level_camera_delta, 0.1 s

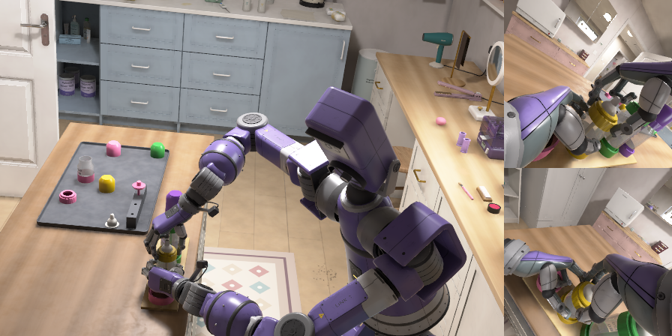R -126 1056 1508, 1 100 0, -95 1 -32, 47, tips 15 14 124, 24 76 125, 6 77 125, -10 40 64. L -126 1098 1503, 1 31 95, 100 0 -1, 49, tips 15 -15 124, 23 -79 125, 6 -79 125, -10 -43 56. Base. Camera 1155, 5 46 89, 99 -10 0

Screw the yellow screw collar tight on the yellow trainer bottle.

R499500499500553500485t501520497i499490498m499487497r500500497 L500500500500500500485t503464490i498519496m499517496r500500500 B500500500
